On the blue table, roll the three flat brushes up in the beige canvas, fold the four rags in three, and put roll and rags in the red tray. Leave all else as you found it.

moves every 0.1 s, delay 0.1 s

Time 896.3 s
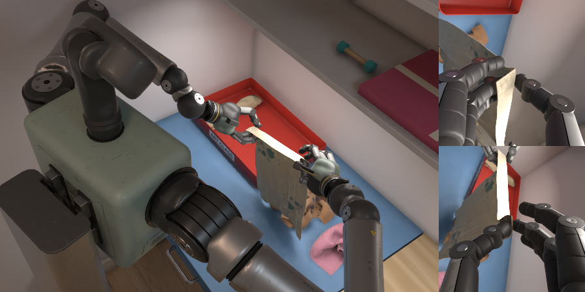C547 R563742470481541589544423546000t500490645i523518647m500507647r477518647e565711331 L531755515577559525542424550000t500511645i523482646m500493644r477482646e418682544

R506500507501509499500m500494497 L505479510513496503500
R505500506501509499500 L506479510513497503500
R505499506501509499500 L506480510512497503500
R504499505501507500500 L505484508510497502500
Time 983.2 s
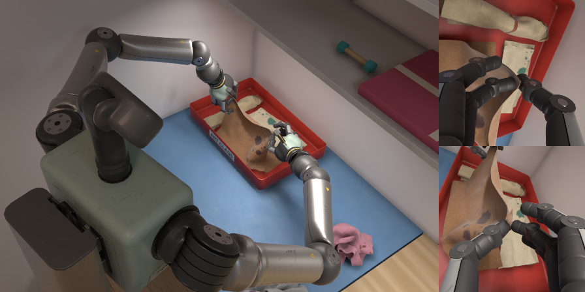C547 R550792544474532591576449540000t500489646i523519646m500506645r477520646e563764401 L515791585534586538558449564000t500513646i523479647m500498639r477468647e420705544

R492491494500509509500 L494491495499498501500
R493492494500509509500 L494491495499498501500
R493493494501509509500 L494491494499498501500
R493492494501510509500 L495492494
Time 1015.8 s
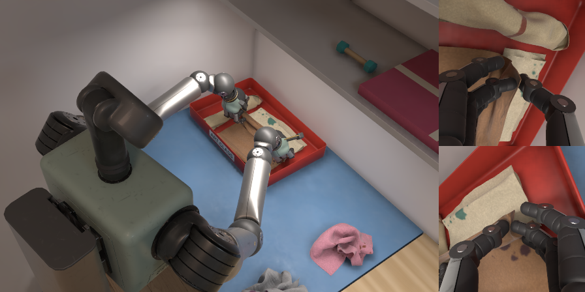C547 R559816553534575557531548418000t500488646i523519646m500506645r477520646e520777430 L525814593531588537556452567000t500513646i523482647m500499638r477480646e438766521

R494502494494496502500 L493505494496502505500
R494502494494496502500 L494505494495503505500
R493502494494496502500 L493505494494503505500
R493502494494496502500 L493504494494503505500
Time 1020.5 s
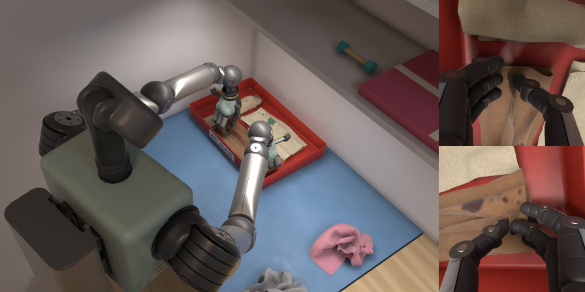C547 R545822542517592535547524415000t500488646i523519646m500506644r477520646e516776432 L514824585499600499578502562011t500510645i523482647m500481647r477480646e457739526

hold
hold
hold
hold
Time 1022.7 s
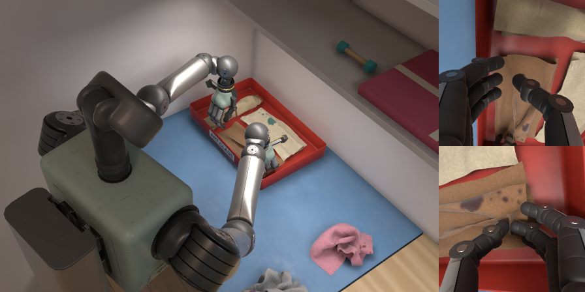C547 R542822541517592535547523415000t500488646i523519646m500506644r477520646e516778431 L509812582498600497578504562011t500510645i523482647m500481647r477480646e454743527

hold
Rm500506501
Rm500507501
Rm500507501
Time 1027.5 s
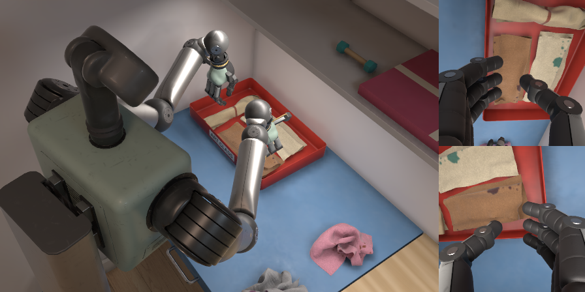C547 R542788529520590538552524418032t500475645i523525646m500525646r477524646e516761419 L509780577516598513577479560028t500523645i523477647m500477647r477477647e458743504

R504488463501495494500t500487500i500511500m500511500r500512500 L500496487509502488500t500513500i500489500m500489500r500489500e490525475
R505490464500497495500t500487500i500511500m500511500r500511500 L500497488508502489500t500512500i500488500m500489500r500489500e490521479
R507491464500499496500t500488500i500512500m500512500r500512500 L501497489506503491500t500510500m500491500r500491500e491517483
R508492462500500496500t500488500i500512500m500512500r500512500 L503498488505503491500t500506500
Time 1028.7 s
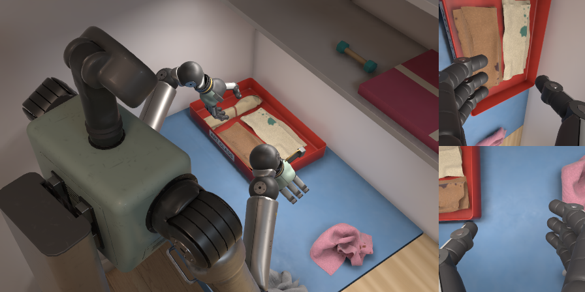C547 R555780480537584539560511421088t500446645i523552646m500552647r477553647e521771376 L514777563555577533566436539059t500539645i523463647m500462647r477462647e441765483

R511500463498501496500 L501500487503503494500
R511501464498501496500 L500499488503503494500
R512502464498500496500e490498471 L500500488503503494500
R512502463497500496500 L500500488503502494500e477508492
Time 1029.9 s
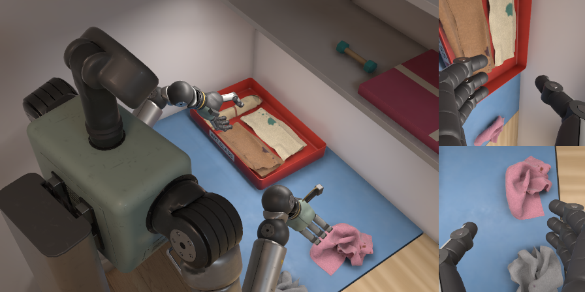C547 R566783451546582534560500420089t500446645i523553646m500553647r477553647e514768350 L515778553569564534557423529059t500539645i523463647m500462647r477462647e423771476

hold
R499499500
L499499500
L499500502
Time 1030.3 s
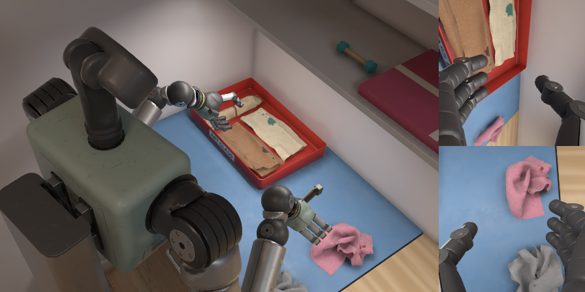C547 R566782451546582534560500420089t500446645i523553646m500553647r477553647e515768350 L515778553569564534557423529059t500539645i523463647m500462647r477462647e423771476

hold
hold
hold
R498505495499500502500t500505500i500497500m500497500r500498500
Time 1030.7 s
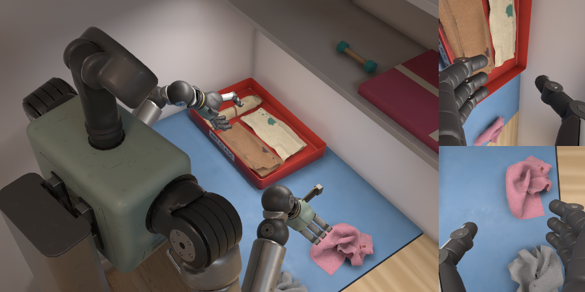C547 R566782451546582534560500420089t500446645i523553646m500553647r477553647e515768350 L515778554569564534557423529059t500539645i523463647m500462647r477462647e423771476

R498511490497500504500t500509500i500494500m500494500r500494500
R497517485495500506500t500512500i500491500m500491500r500491500
R497521482494500508500i500489500m500489500r500489500
R496524480494501509500i500488500m500489500r500489500
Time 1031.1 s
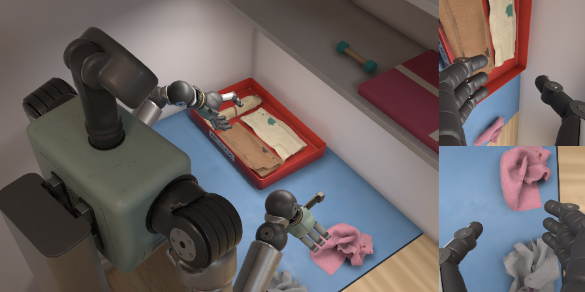C547 R565790445538588529560500420070t500456645i523544646m500544646r477544647e500771355 L515778554569564534557423529059t500539645i523463647m500462647r477462647e423771476

R496525480494501509500t500504500i500488500m500488500r500489500
R496524480493500509500t500504500i500495500m500494500r500490500
R496524480493500509500t500507500i500495500m500495500r500495500
R496524480493500509500t500505500i500496500m500496500r500496500
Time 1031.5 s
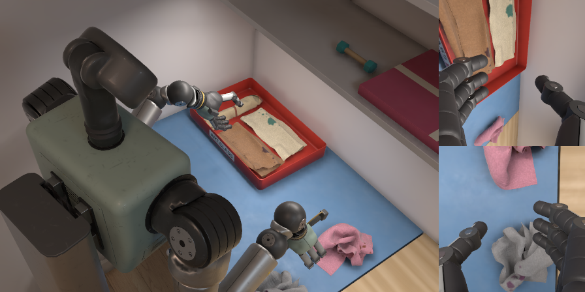C547 R563801437526595520560500420056t500461645i523534646m500534647r477533647e488772362 L515778554569564534557423529059t500539645i523463647m500462647r477462647e423771476

R496523481493500509500t500505500
R496519485494500508500t500505500
R497513489496501506500t500504499i500498500m500498500r500498500
R498506493t500501500i500499500m500499500r500499500
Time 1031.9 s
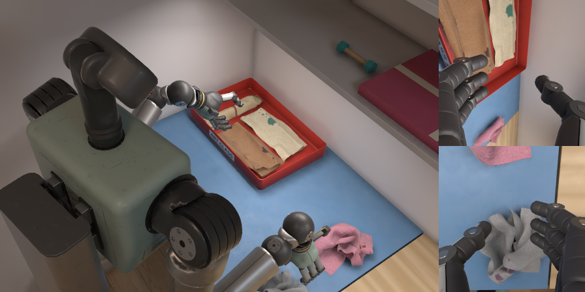C547 R562810430514598511559501420047t500466645i523531647m500531647r477531647e485773367 L515778554569564534557423529059t500539645i523463647m500462647r477462647e423771476

R499501497499500500500t500502500i500499500m500499500r500499500
hold
R500499500500500500500
hold
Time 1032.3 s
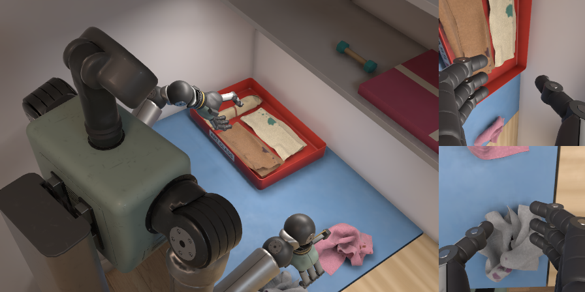C547 R562810430514598511559500420045t500468645i523530647m500530647r477530647e486773366 L515778554569564534557423529059t500539645i523463647m500462647r477462647e423771476

Rt500509500i500508500m500494500r500507500
Rt500508501i500509501m500496501r500509501
R499499499t500508501i500509501m500496501r500509501
Rt500508500i500509500m500496501r500509500
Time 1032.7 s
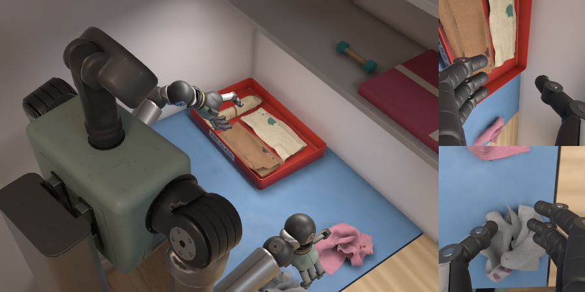C547 R562810430514598511559500420034t500475646i523538647m500526647r477538648e486773366 L515778554569564534557423529059t500539645i523463647m500462647r477462647e423771476

Rt500509499i500509500m500495500r500509500
Rt500509499i500509500m500494500r500509500
Ri500509500m500494500r500509500
Ri500509499m500494499r500509499
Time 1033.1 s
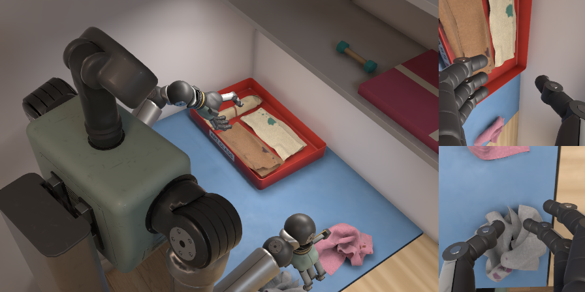C547 R562810430514598511559500420018t500484645i523549647m500520648r477548648e486773366 L515778554569564534557423529059t500539645i523463647m500462647r477462647e423771476

Ri500509499m500494499r500509499
Ri500509499m500495499r500509499
Ri500509498r500509498
Ri500509498m500498500r500509498
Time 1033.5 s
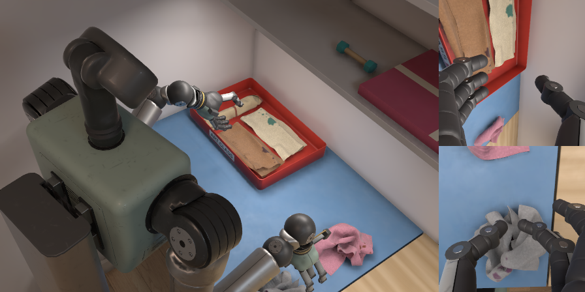C547 R562810430514598511559500420011t500486645i523559646m500514647r477559646e486773366 L515778554569564534557423529059t500539645i523463647m500462647r477462647e423771476

Ri500509498r500509498
Ri500507498r500508498
Ri500506499r500506499
R499500500r500505499
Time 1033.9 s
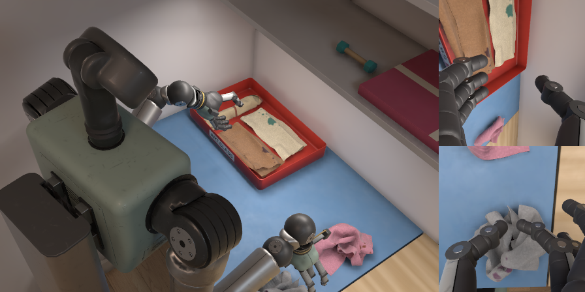C547 R562810430514598511559500420010t500486645i523569644m500513647r477569644e486773366 L515778554569564534557423529059t500539645i523463647m500462647r477462647e423771476

Ri500504499r500504499
Ri500504499r500504499
hold
Rr500503500
Ri500502500r500503500
R499501499i500502500r500503500
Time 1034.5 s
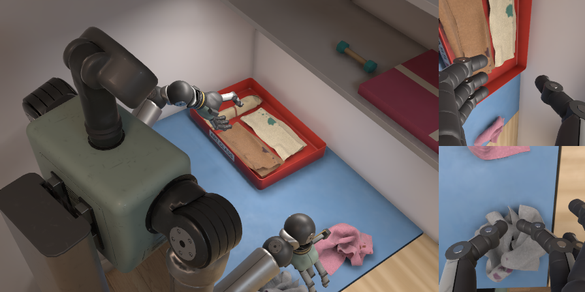C547 R562810430514598511559500420010t500486645i523574643m500513647r477576643e486773366 L515778554569564534557423529059t500539645i523463647m500462647r477462647e423771476

R499504499i500502500r500503499
R499508499i500503500r500504499
R499511499r500504499
R498513499i500503499
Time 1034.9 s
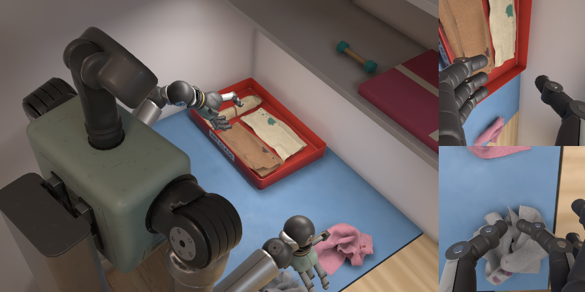C547 R561814430514598511559500420010t500486645i523578643m500513647r477580642e485773365 L515778554569564534557423529059t500539645i523463647m500462647r477462647e423771476

R498513499i500504499r500503499
R498513498r500504499
R498513498i500503499r500504499
R498511499i500504498r500504498
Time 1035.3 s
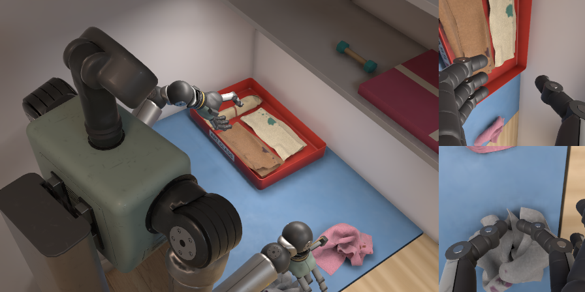C547 R561820430514598510559500420010t500486645i523582642m500513647r477585641e484772364 L515778554569564534557423529059t500539645i523463647m500462647r477462647e423771476

R499508499r500504498
R499505499i500503499r500504498
Ri500502499r500503498
Ri500502499r500503498
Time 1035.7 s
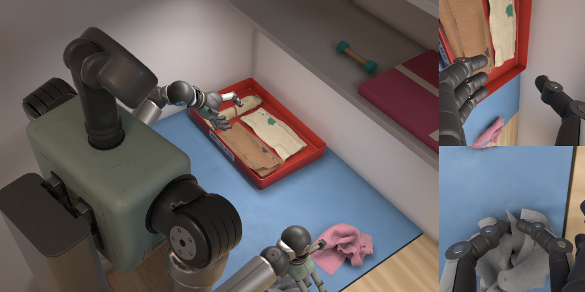C547 R561822430514598511559500420010t500486645i523586640m500513647r477589638e484772364 L515778554569564534557423529059t500539645i523463647m500462647r477462647e423771476

Ri500502499
hold
R500501499i500502500
R500502499i500502499r500501500
R499503499i500502499
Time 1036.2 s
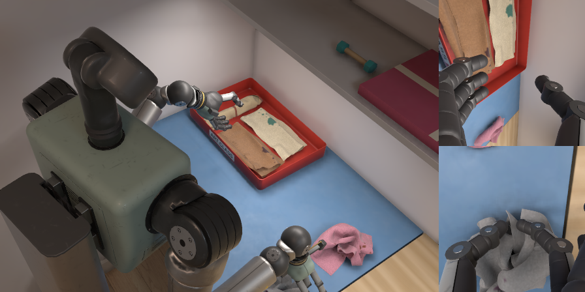C547 R561823430514598511559500420010t500486645i523589639m500513647r477592637e484772364 L515778554569564534557423529059t500539645i523463647m500462647r477462647e423771476

R499505499i500504498r500501500
R499507499499500500500i500503499
R500507499i500502499
R501506498
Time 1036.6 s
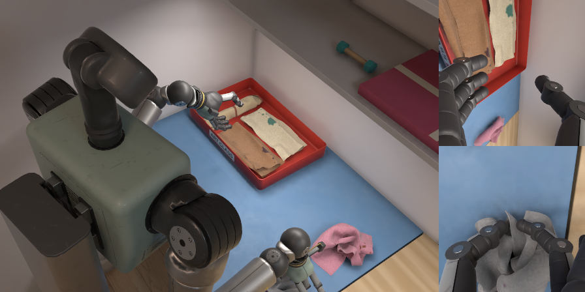C547 R561826429514599510559499420010t500486645i523593637m500513647r477593637e485772363 L515778554569564534557423529059t500539645i523463647m500462647r477462647e423771476

R500504498
R499502499
hold
hold
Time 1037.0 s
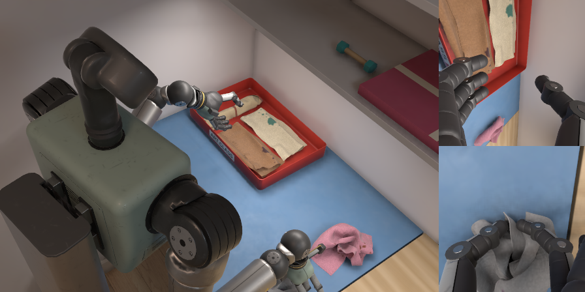C547 R561827429514599510559499420010t500486645i523593637m500513647r477593637e484772363 L515778554569564534557423529059t500539645i523463647m500462647r477462647e423771476

hold
R498501498501500500500
R496502497
hold
hold
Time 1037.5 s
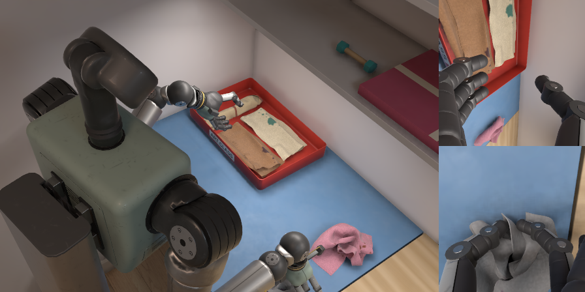C547 R560828428514598510559500420010t500486645i523593637m500513647r477593637e483772363 L515778554569564534557423529059t500539645i523463647m500462647r477462647e423771476

hold
Rt500507499m500493498
Rm500491497
Rm500491497
Rm500492496
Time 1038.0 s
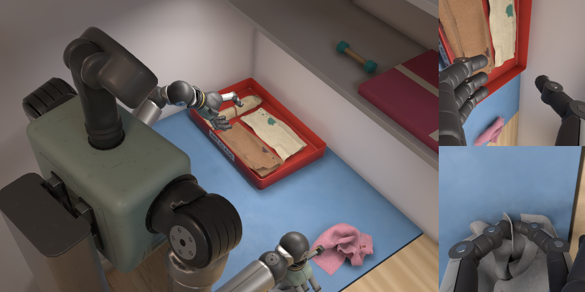C547 R560828429514598510559500420000t500490645i523593637m500507645r477593637e483772363 L515778554569564534557423529059t500539645i523463647m500462647r477462647e423771476

Rt500502500
Rm500492496
Rm500492496
Rm500492496
hold
Rm500492496
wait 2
R499495500501500499500
R499490501
R499484502501500498500
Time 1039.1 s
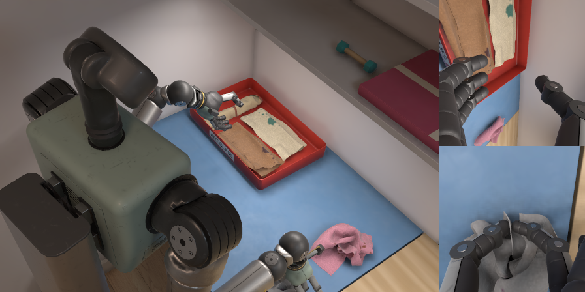C547 R560826429515598511559500420000t500489645i523593637m500507644r477593637e482772362 L515778554569564534557423529059t500539645i523463647m500462647r477462647e423771476

R500480503502500497500m500492496
R499479503502500497500
R498479504503500496500
R499480505504500494500m500492496
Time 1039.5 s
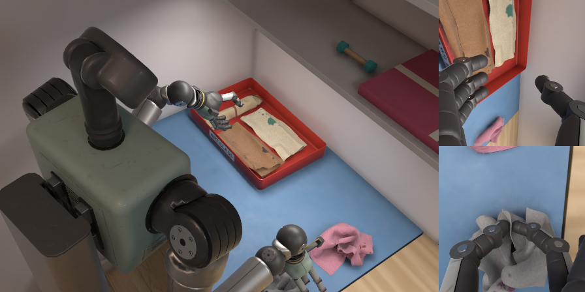C547 R560817431520597515559500420000t500489645i523593637m500507644r477593637e483771359 L515778554569564534557423529059t500539645i523463647m500462647r477462647e423771476

R499480506505500494500
R498480507505500494500
R498480507504500494500
R498480507504500494500
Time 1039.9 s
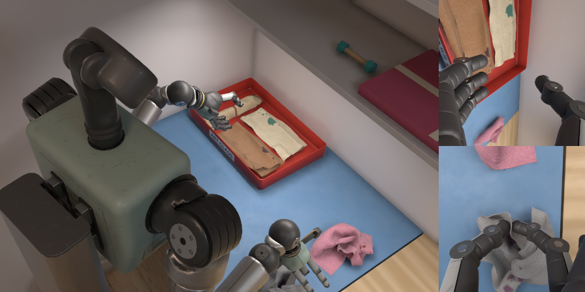C547 R559808434528594521559500419000t500489645i523593637m500507644r477593637e486770352 L515778554569564534557423529059t500539645i523463647m500462647r477462647e423771476

R499480507504500494500
R499481508504500494500
R499481509505500494500
R498481509505499494500e527492483
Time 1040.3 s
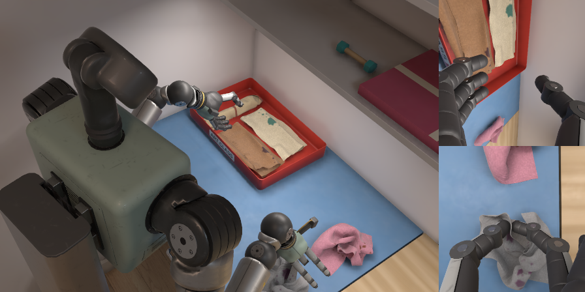C547 R559800437537589527559500419000t500489645i523593637m500507644r477593637e499767342 L515778554569564534557423529059t500539645i523463647m500462647r477462647e423771476

R498480509504499494500e535490484
R498480510504500495500e547486484
R498482510505500495500e551482487
R498486509504500496500e543483492
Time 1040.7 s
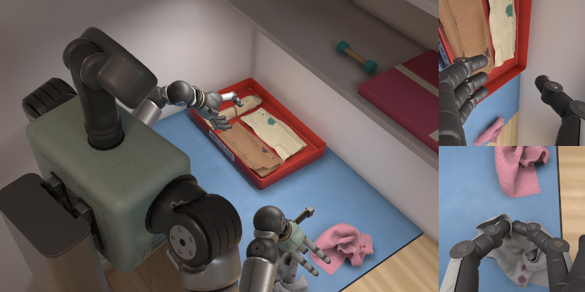C547 R559792442544584532559500419000t500489645i523593637m500507644r477593637e519760335 L515778554569564534557423529059t500539645i523463647m500462647r477462647e423771476

R498490505502500497500e531487497
R498494503
hold
hold
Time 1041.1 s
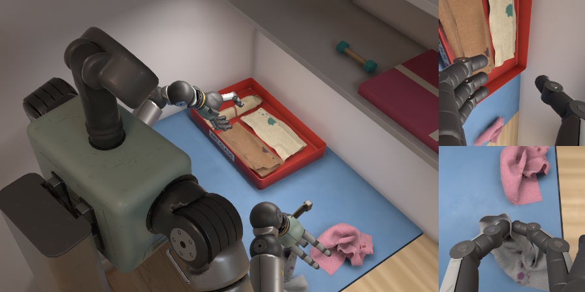C547 R559789443546582534559500419000t500489645i523593637m500506644r477593637e528756334 L515778554569564534557423529059t500539645i523463647m500462647r477462647e423771476

R498500499
hold
hold
hold
hold
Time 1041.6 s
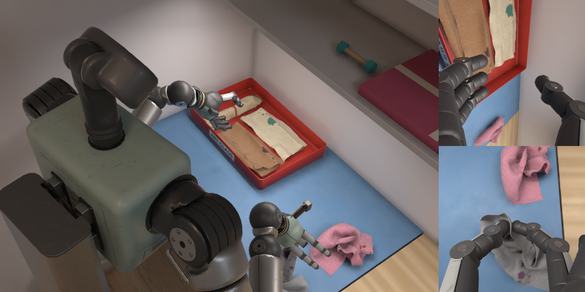C547 R559789443546582534559500419000t500489645i523593637m500506644r477593637e527756334 L515778554569564534557423529059t500539645i523463647m500462647r477462647e423771476

R498494503501500499500 L499500495497499498500
R497489506502500497500 L499500489494498497500
R497484509503500496500 L500501483491496495500
R497480511503499496500 L501501479488495493500
